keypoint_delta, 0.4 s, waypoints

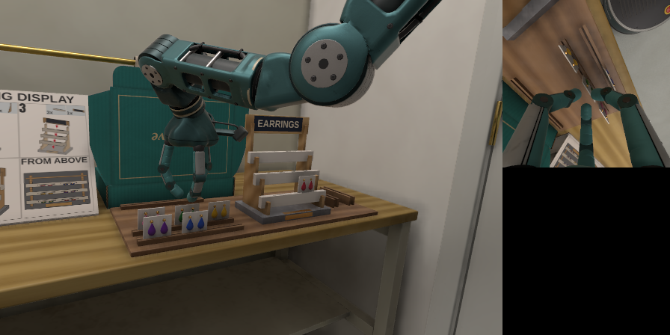R -110 170 608, -3 100 5, -50 3 -87, 19, tips 0 -18 153, 15 9 152, -15 9 152. Base. Camera 254, 1 19 98, 100 -6 0

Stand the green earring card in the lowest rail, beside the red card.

R498504500496501496500500504t500500500i501501500m500500500 B500500500
